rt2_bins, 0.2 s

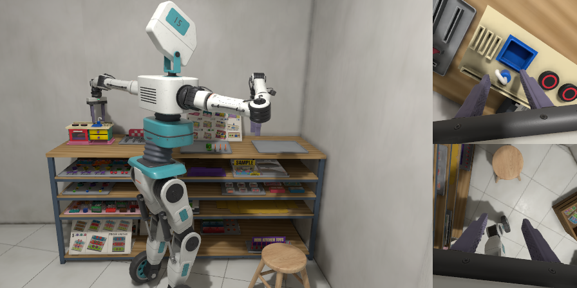R 352 -328 240, 0 0 -100, -48 -88 0, 70. L -57 812 155, 1 -1 -100, -99 -11 0, 60. Base. Camera -737 -1365 565, 61 75 -26, 78 -62 2

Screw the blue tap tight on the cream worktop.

0 128 128 128 128 128 128 115 128 128 128 128 129 128 115 128 128 128
